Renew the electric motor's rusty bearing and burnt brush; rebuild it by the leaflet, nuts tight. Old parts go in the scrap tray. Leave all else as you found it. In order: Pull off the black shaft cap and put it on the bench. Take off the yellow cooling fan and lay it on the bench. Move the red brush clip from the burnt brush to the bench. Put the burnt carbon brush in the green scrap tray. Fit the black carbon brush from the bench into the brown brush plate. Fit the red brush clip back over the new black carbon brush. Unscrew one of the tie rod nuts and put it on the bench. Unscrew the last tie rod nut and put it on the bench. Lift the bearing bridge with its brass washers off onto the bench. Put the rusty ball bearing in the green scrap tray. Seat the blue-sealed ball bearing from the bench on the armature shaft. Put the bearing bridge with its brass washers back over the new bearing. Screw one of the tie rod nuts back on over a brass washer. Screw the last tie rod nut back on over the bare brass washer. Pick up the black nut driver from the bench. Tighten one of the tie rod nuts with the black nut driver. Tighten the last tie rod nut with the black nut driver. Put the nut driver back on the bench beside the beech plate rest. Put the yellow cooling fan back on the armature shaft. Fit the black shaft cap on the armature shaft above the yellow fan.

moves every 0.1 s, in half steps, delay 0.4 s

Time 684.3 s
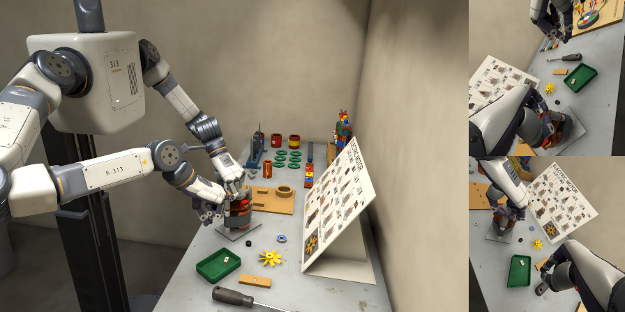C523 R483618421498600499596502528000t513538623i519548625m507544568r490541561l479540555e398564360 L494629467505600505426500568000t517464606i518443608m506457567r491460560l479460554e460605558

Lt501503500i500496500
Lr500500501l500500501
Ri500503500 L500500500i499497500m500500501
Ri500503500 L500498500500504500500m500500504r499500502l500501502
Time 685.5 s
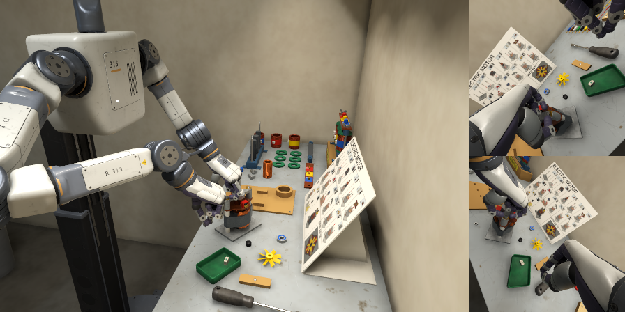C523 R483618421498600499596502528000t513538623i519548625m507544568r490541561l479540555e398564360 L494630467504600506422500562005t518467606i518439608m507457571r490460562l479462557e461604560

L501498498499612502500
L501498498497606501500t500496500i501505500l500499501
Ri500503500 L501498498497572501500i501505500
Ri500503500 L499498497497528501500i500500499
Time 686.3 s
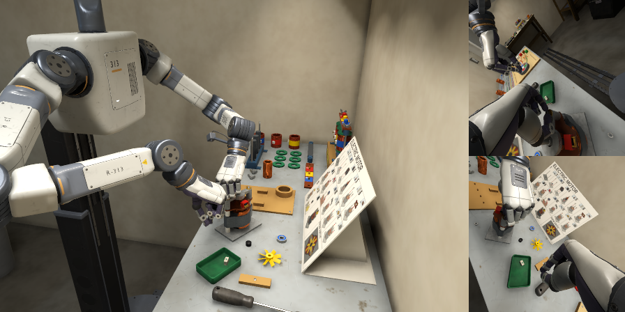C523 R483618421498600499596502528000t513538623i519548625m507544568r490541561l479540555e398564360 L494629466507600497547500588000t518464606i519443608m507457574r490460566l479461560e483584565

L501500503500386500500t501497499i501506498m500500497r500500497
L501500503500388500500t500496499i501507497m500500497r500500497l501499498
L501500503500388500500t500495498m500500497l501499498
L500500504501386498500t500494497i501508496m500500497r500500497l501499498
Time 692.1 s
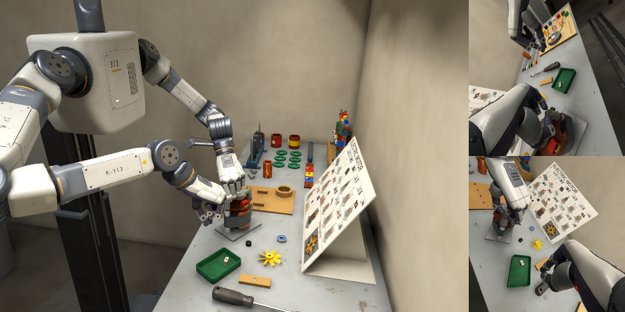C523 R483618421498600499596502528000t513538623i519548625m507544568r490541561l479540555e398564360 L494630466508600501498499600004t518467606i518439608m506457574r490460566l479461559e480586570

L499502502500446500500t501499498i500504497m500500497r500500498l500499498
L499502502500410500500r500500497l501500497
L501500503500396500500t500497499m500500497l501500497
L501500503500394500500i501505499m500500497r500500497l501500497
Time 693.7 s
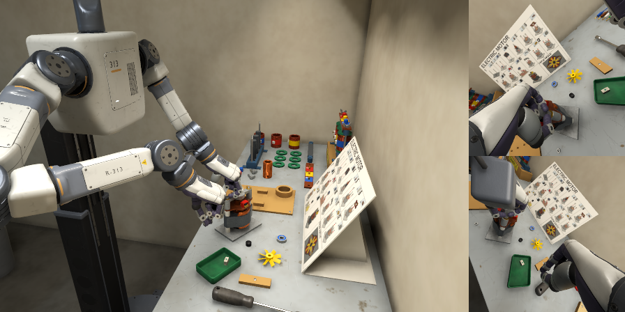C523 R483618421498600499596502528000t513538623i519548625m507544568r490541561l479540555e398564360 L494629467501600506401500513000t517464606i519444608m507456564r490459557l478459552e457608546

Lt500501500i500499500m500501501r500501500l500501501
Lt500503500i500497500m500501501
Lt500504500i500496500
Ri500503500 Lt500503500i499496500r500500501
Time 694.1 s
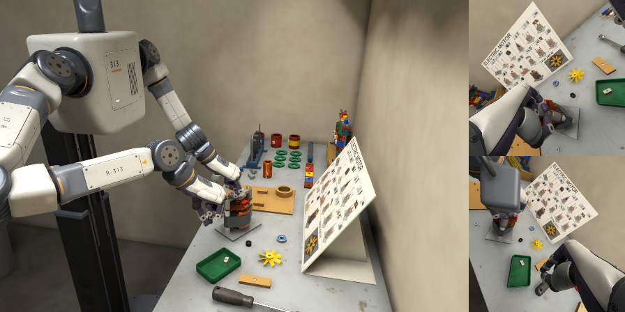C523 R483618421498600499596502528000t513538623i519548625m507544568r490541561l479540555e398564360 L494629467501600507401500513000t517464606i519444608m507455563r490458557l478459551e457608546

Ri500503500 Lt500501500m500501505r500500504l500500502
L500500500500530500500m500501507r500501504l501501505
Ri500502500 L503500499500574500500m500501507r500500506e537476572
L503500499500602500500m500499505
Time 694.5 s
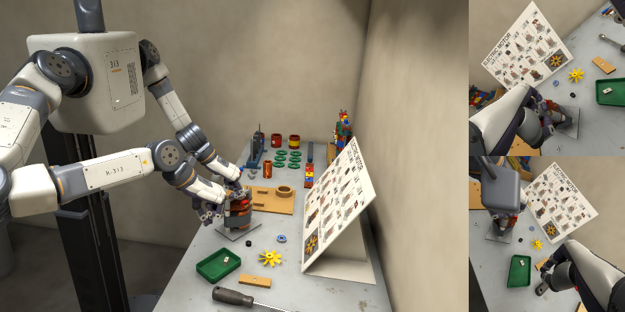C523 R483618421498600499596502528000t513538623i519548625m507544568r490541561l479540555e398564360 L494629467501600507401500513004t517468606i518440608m507456564r490459557l478459552e457608546

L502500501498612499500m500499503r499499503l500500502
L500500500497612501500r500500502l500500502
L499498497497612501500m500500502r500500502
L500498496499610502500
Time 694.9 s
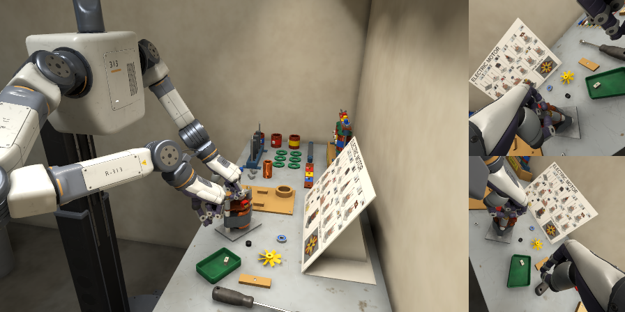C523 R483618421498600499596502528000t513538623i519548625m507544568r490541561l479540555e398564360 L494629467504600507414499552004t517468606i518439608m507457571r491460563l479461557e463604557

L500498496497612501500t500498501i500503500l500500501
L501498496497610501500t501495501i501505500
L501498498497608501500i501505500
L501496498497582501500t500497500i500501500
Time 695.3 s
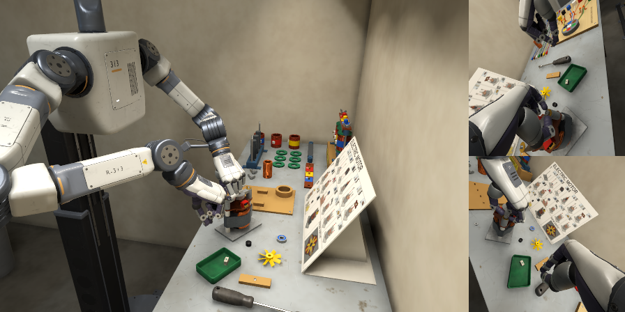C523 R483618421498600499596502528000t513538623i519548625m507544568r490541561l479540555e398564360 L494630467507600503475499597005t517468606i518439608m507457574r490460565l478461559e475591570

L499498497497542501500t500501498i500503498
L498500499499486502500t500499497i501505497m500500498r500500498l501500499
L499502502502436501500m500500497r500500497l501500497
Ri500503500 L500502504502406501500t501497499m500500497
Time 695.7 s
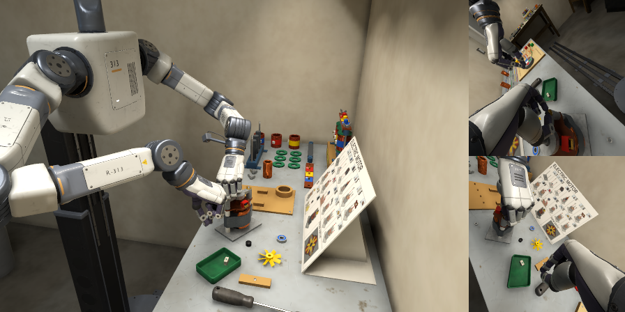C523 R483618421498600499596502528000t513538623i519548625m507544568r490541561l479540555e398564360 L494629466507600497543500590000t518464607i518442609m507457574r490459566l478461559e486581567

Ri500503500 L500500504500396500500m500500497r500500497e452548518
L500500504498392499500t501496499i501505498m500500497r500500497l500500498
Ri500502500 L501502503498388499500t501495498i501506497m500500497l500500498
L501502503500388500500t501494498i501507497m500500497r500500497l500499498
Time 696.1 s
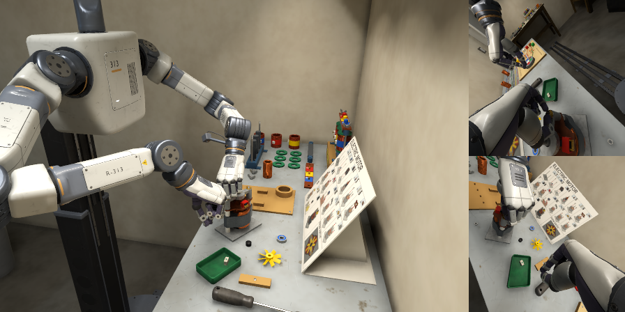C523 R483618421498600499596502528000t513538623i519548625m507544568r490541561l479540555e398564360 L494629466507600500513499599000t517465605i519443608m507457572r490460563l479461557e483583570

L501502503500388500500t501494497i501508496m500500497l501499498
L501502503503388499500m500500497r500499497l500499498
L499502502503388499500m500500497l500499498e448548401
L499502504503406499500t500496498i500504498m500500499r500500499l500500499
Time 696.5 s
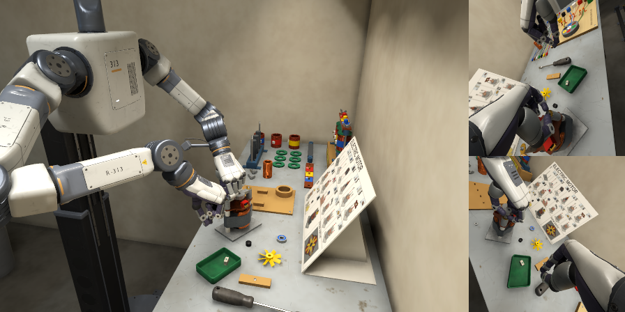C523 R483618421498600499596502528000t513538623i519548625m507544568r490541561l479540555e398564360 L494629467505600504441500581000t518464606i519443608m507457568r490460560l479460555e471596566

L499502502500448500500t500499500i500499500m500500502r500501501l500500501
Lt500502500i500497500
Lt500503500i500496500
hold
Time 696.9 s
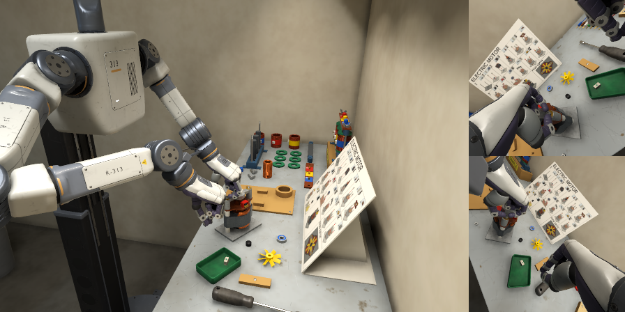C523 R483618421498600499596502528000t513538623i519548625m507544568r490541561l479540555e398564360 L494629467501600506402500520000t518465606i519444608m507457564r491459557l479459552e460606549

Lt500501500i500497500m500500502r500500502l501501502
L499498497502520501500m500500504l501502503
L501500498500560500500i499499500m500500505r499499504
Ri500503500 L503500499500594500500m500500505r499500504l500501503e548464589
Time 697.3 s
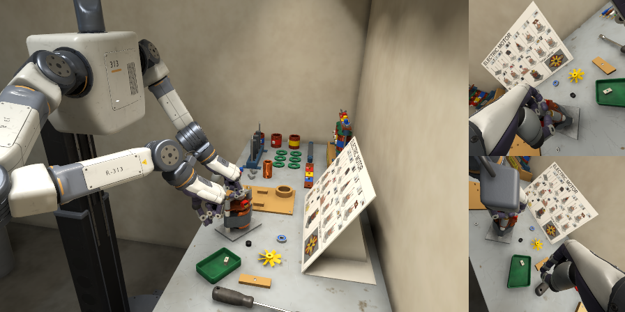C523 R483618421498600499596502528000t513538623i519548625m507544568r490541561l479540555e398564360 L494629468501600506401500513004t518468606i519440608m507457567r491460559l478459553e459607547

Ri500503500 L502500501500608500500r500500504
L502500501500612500500r500500502l500500502
Ri500502500 L501500498497612501500r500500502
L499498497497612501500l500500501
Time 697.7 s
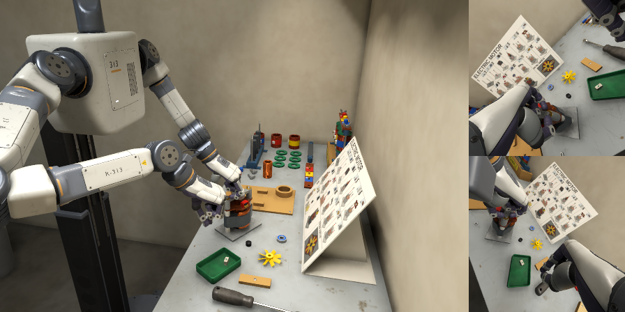C523 R483618421498600499596502528000t513538623i519548625m507544568r490541561l479540555e398564360 L494629467503600507412500547005t518467606i518439608m507457572r490460563l479461557e464603556

L499498497497608501500l500500501
L501498498497606501500t500495500i501505500
L501500498499606502500
L501498498499594502500i501505500
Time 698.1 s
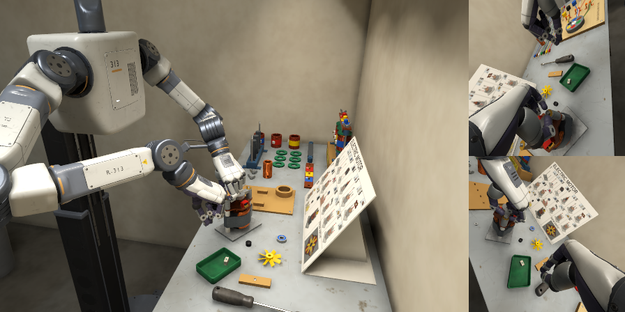C523 R483618421498600499596502528000t513538623i519548625m507544568r490541561l479540555e398564360 L494629466507600503470499595005t518467606i518439608m507457574r490460566l479461559e476591570

L501498498497558501500i500501500
L501500498497510501500t500501499i500502498
L499502502499454502500t500498497i500504497m500500498r500500498l501499498e478522519
L499502502502416501500t500498498m500500497r500500497e453548527
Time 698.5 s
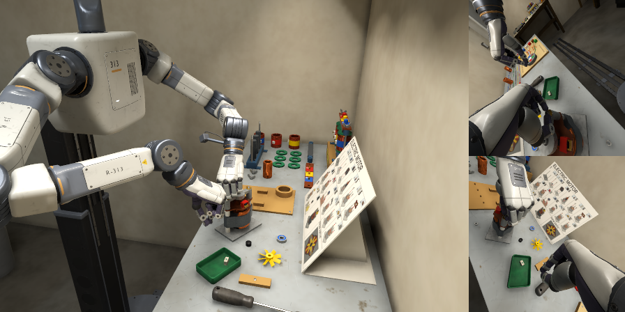C523 R483618421498600499596502528000t513538623i519548625m507544568r490541561l479540555e398564360 L494629466507600498540499592000t518464606i519442608m507457574r490460566l478461559e486579567

L499500504500398500500i500503499m500500497l501500497
L501500503500392500500t501496499i501504499m500500497r500500497l500500498
L501500503500388500500t501496498i501505498m500500497r500500497l500500498
L501502503500388500500t501495498i501506498m500500497r500500497l500500498
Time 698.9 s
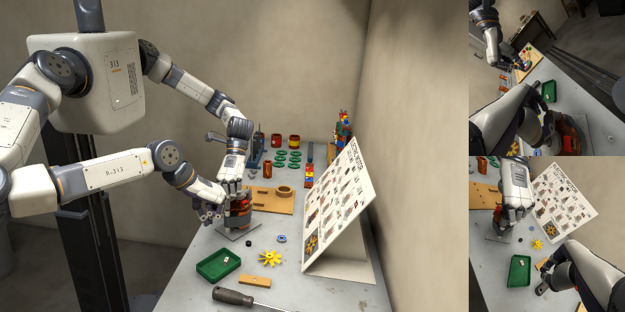C523 R483618421498600499596502528000t513538623i519548625m507544568r490541561l479540555e398564360 L494629466507600499520500598000t517464605i519443607m507457572r490460564l479460558e483583570

Ri500503500 L501502503501388498500i501507497m500500497r500500497l501499498
Ri500503500 L499500502501388498500t501494497m500500497l501499498
L499500504501388498500m500500497r500499497l500499498
Ri500502500 L499502504500394500500l500500498e459534405
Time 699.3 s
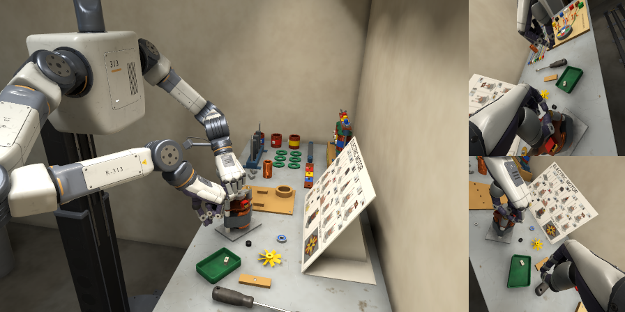C523 R483618421498600499596502528000t513538623i519548625m507544568r490541561l479540555e398564360 L494629467505600504447500585000t518464605i519443608m507457568r490460561l479460555e471596567

L499500502502430501500m500499498l500499498
L500500500503470499500
Lr500499499l500499499
hold
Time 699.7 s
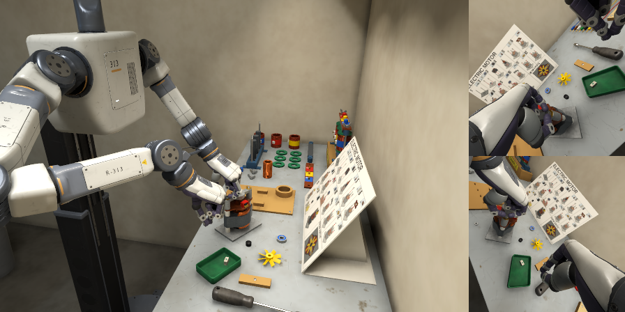C523 R483618421498600499596502528000t513538623i519548625m507544568r490541561l479540555e398564360 L494629467501600506403500526000t518464606i519444608m507457565r490459558l479459553e460606550

hold
Lt500497498i500503498
Lt500499500i500501500r500501500
Lt500502500i500498500
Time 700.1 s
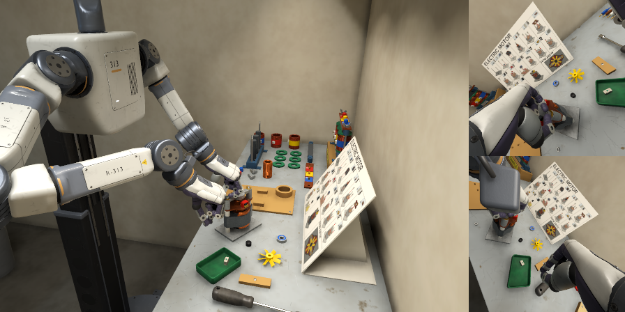C523 R483618421498600499596502528000t513538623i519548625m507544568r490541561l479540555e398564360 L494629467501600507401500513000t518464606i519444608m507456563r490458556l478458551e460607546

Lt500504501i500496500
Lt500503500
Lt500501500i499497500m500501504r500501502l500501501
L500500500500522500500m500500506r499499505l500502505
L501502498500564500500m500500506r500500505l500501504
L503500499500598500500m499500506l500501503e548462593
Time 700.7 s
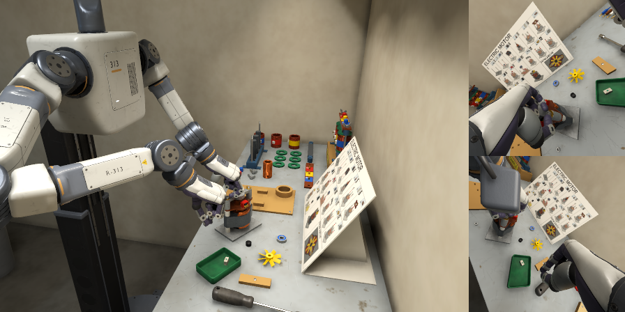C523 R483618421498600499596502528000t513538623i519548625m507544568r490541561l479540555e398564360 L494629467501600507401500513004t518467606i519441608m507456563r491459556l478458551e460607546

Ri500503500 L502500501499610502500m499500502r500500502l501502503
Ri500503500 L502500501497610501500m500500502r500500502l501501503
L501500498497612501500m500500502
Ri500502500 L499500497497612501500r500500502l500500502
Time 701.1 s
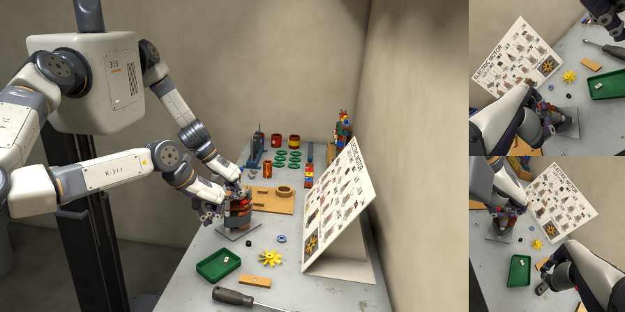C523 R483618421498600499596502528000t513538623i519548625m507544568r490541561l479540555e398564360 L494629467504600507413500548004t518467606i518439608m507456570r490460561l478460555e464603556

L499498497499608502500m500500502r500500502
L501500498499606502500t500496501i501505500r500500502l500500501
L501498498497604501500
L501498498497590501500t500496500i501505500
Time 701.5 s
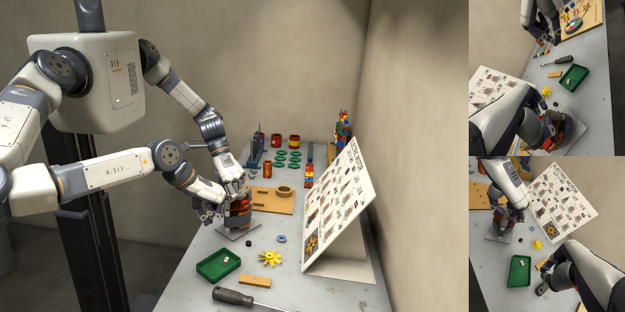C523 R483618421498600499596502528000t513538623i519548625m507544568r490541561l479540555e398564360 L494629466507600503472499596004t518467606i518439608m506457573r490460564l479461558e476590570

L499498497497554501500t500501499i500501499
L500500500499504502500t500500499i500503498
L499502502501450503500t500498498i500503498m500500497r500500498l500499498e477524521
L501502503502414501500t500499499r500500497l501500497e453550529
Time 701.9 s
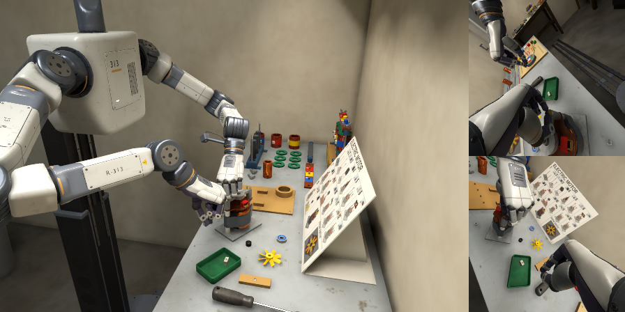C523 R483618421498600499596502528000t513538623i519548625m507544568r490541561l479540555e398564360 L494629466507600497540499592000t518464607i519442609m506456574r490460566l479461559e486579568

L500502504500396500500t501497499i501504499m500500497l501500497
L500500504500392500500t501496498i501505498m500500497r500500497l501499497
L501500503501392498500m500500497r500500497l501499498
L501502503501388498500t501495498i501507497m500500497l500500498
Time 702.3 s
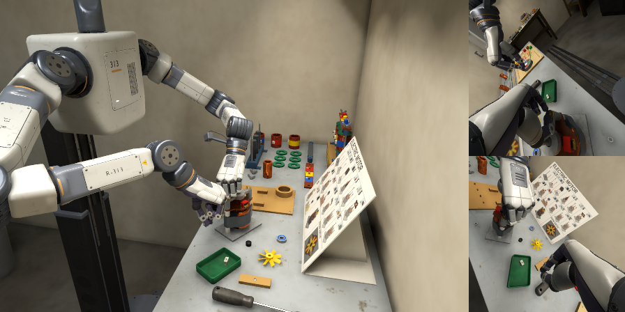C523 R483618421498600499596502528000t513538623i519548625m507544568r490541561l479540555e398564360 L494629466506600499518499598000t517465606i519443608m506456572r490460564l479461558e483583570

L501502503501386498500t501494497i501507496m500500497r499500497l500500498
L499502504500388500500i501506497m500500497l500500498
L499502504501388498500m500500497r500499497l500499498e446548407
L499502502501396498500t501496498i501504498r500499499e460532408
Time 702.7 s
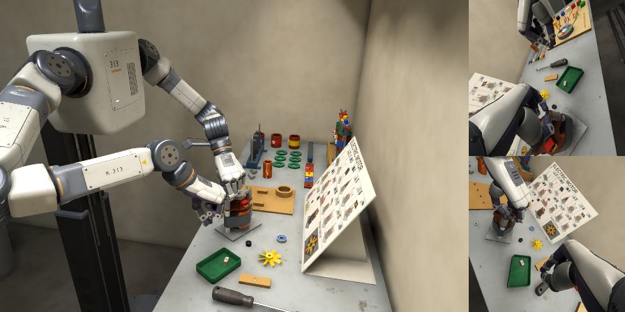C523 R483618421498600499596502528000t513538623i519548625m507544568r490541561l479540555e398564360 L494629467505600504446499584000t517465606i519444608m507456568r491460561l479460555e471596567

Ri500503500 L497500501503434499500t500499499i500501499m500500501r500500501l500500501
Ri500503500 Lt500501500i500499500m500500502
Lt500504501i499497500
Ri500502500 L500500500500500500500
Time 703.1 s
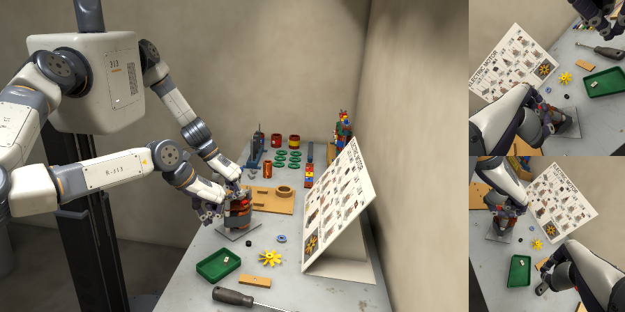C523 R483618421498600499596502528000t513538623i519548625m507544568r490541561l479540555e398564360 L494629467502600506403500524000t517465606i519444607m507456565r490459558l479460552e461606550

L500500500t500501500i499496500m500500502r500500502l500500501
L501500498500510500500m500500505r500501503l501501504
L501500498500548500500m500500506
L503500499500586500500m500500502r500500502l501501504e542470582
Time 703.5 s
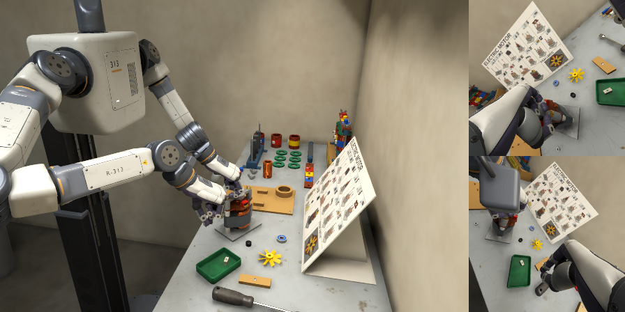C523 R483618421498600499596502528000t513538623i519548625m507544568r490541561l479540555e398564360 L494629467501600507401500513003t517467606i518442608m507456567r490460559l478460554e460606546

L504500501500606500500m500500502r500500502l500500502
L502500501500610500500m500500502r500500502l500500502
L500500500497612501500r500500502
L499500497497612501500r500500502
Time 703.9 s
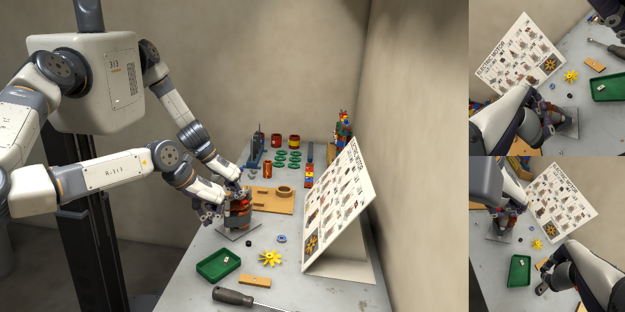C523 R483618421498600499596502528000t513538623i519548625m507544568r490541561l479540555e398564360 L494629467503600507409500542004t517467606i518439608m507457572r490460562l479461558e464604554

L500500496497610501500
L501498496499608502500t500496500i500505500
L503498499499606502500r500499501
L501498498497602501500
